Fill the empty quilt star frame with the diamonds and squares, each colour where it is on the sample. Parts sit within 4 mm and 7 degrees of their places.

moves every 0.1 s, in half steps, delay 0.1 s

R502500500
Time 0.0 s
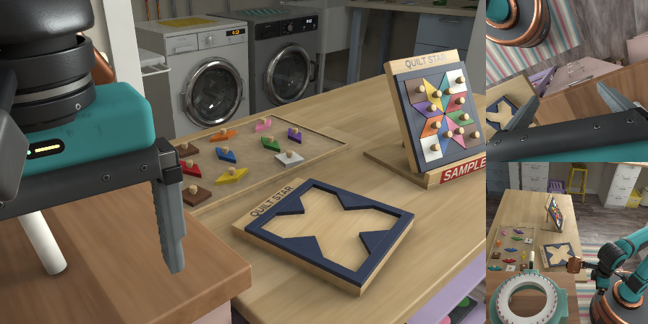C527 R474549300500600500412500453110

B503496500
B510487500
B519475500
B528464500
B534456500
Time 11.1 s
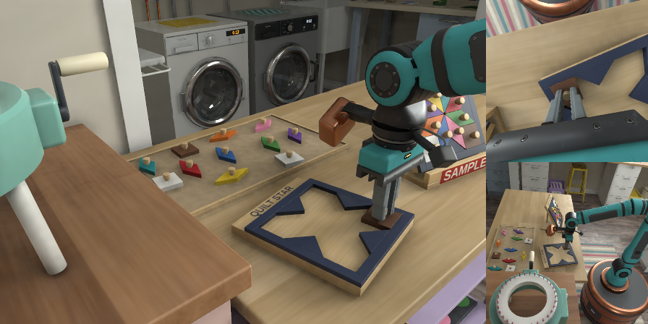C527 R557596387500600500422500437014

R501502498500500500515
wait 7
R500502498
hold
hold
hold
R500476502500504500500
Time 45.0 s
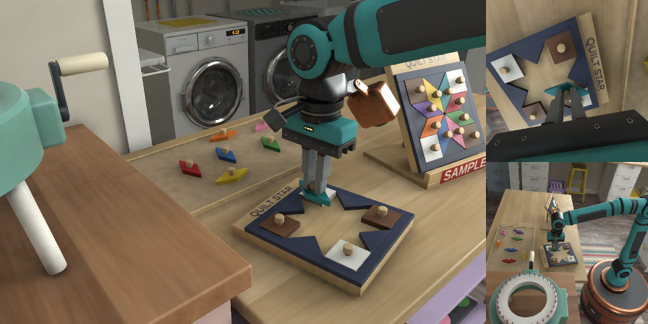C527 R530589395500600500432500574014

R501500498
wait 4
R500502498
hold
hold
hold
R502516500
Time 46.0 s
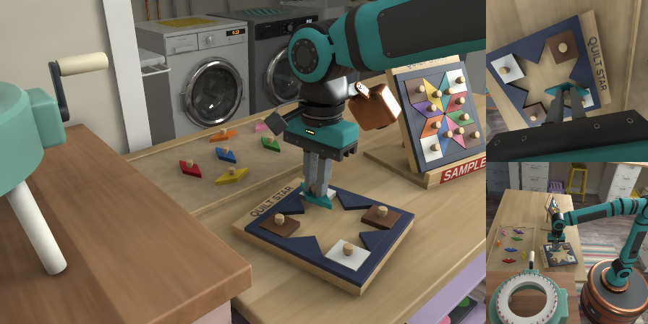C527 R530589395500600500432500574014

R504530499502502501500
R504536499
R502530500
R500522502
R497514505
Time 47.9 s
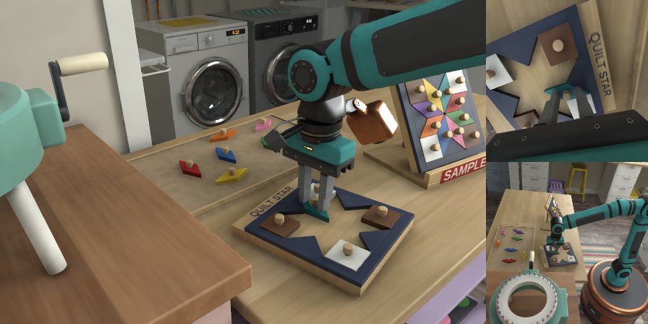C527 R530596396500600501433499574030

R444456542500476500500
R418476563500470500500
R406488572500468500500
R400498573500468500500
R401500575500468500500
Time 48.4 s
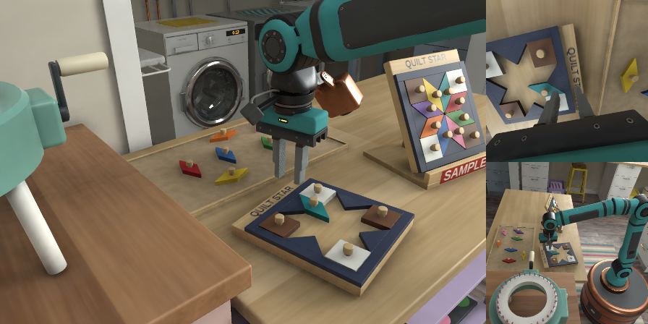C527 R518588405500600501421499561030

R399502576500470500500
R399500576500470500500
R399502576500470502500
R401502575500468502500
R403502575500468502500
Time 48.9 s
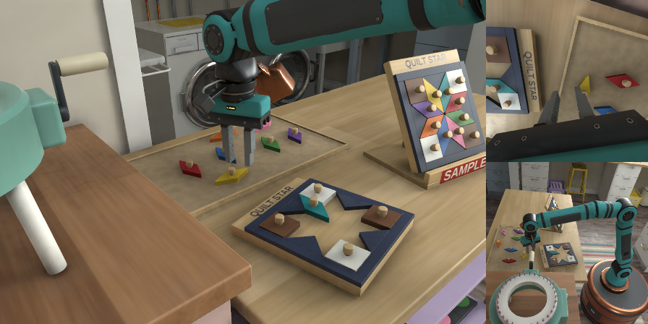C527 R496587422500600500409500541030

R403502575500468502500
R406508572500470502500
R417516563500470502500
R441530545500476500500
R467538524500482500500
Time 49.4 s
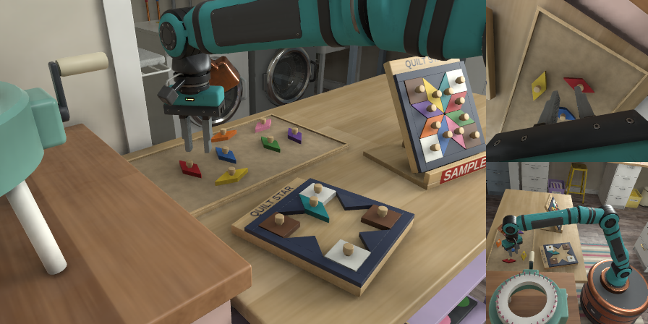C527 R475589438500600500402500519030

R488532509500490502500
R499516502500494502500
hold
hold
hold
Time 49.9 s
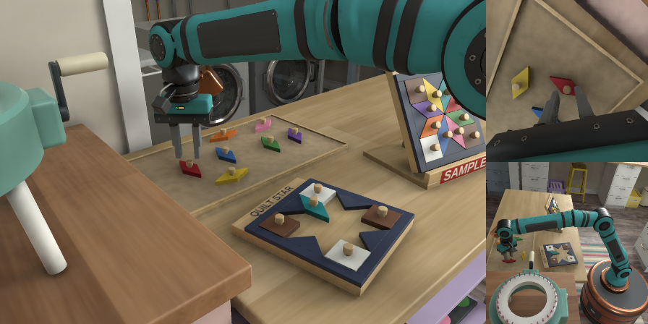C527 R471594441500600500400500510030

R501516498
R501530498
R501536498
R504528499
R504516499
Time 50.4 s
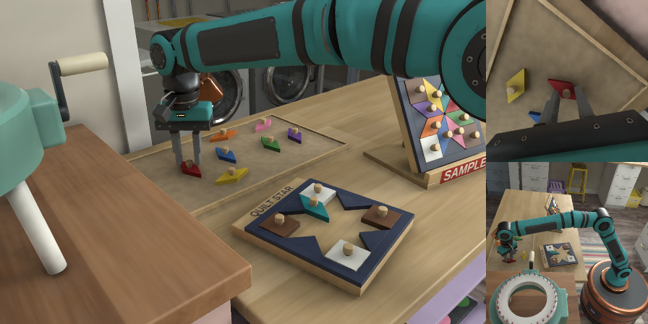C527 R470598441500600500400500510030

hold
hold
R502500500500500500471
hold
hold
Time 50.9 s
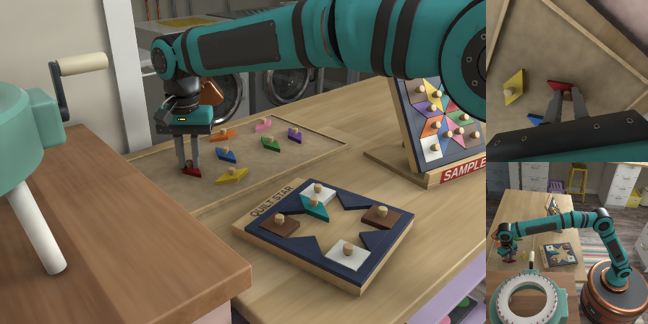C527 R471600441500600500400500510014

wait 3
R502474500502506500500
R507448496502512500500
R529426483502524500500
R555428464501532498500
R583448445501540498500
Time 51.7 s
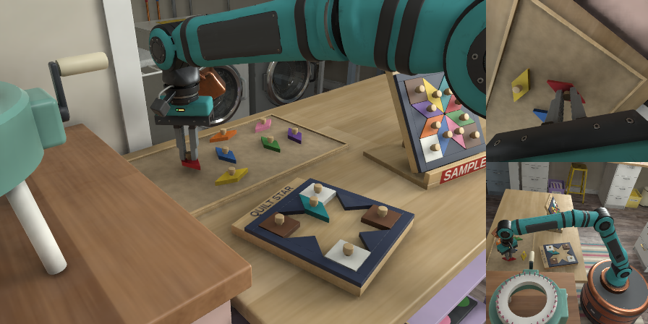C527 R472593440500600501401500516014

R603470432501542496500
R616490425501542496500
R619496422501542496500
R621500421503542495500
R621500421503542495500
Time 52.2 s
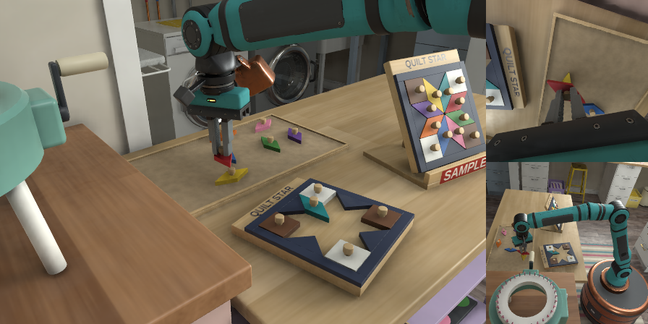C527 R492586427503600501411502545014

R619500422501542496500
R619500422501542496500
R619500422501542496500
R619500422501542496500
R614502425501542496500
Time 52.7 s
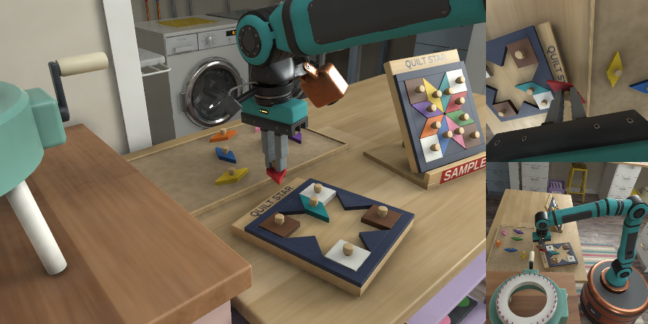C527 R520586408506600502432503573014

R605506431501540496500
R580516446501534496500
R557522462501526498500
R530520480500516498500
hold
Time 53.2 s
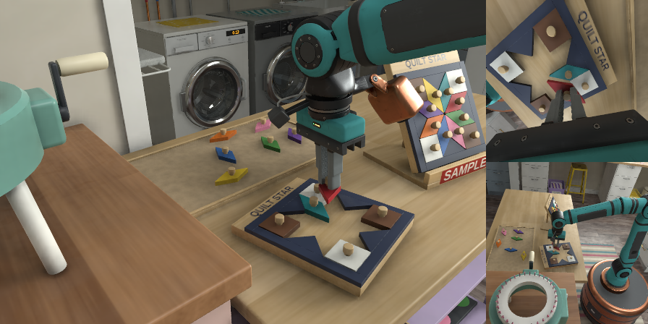C527 R538589396508600501453503588014

hold
hold
hold
R500514498
R500528498
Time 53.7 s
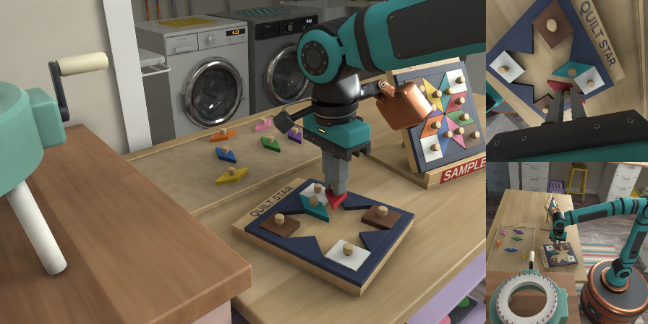C527 R539589396509600501455503589014

R500532498
R501526498
R500514498
R500508498
R498506500500500502500
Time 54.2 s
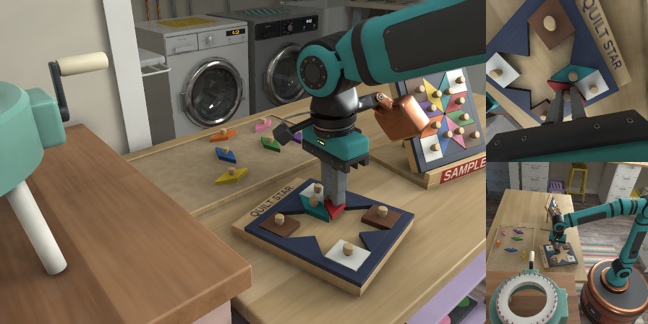C527 R538594395509600500454503589014

R500508500501500506500
R502512501501500512500
R503514503500500516500
R503510503499500515500
hold
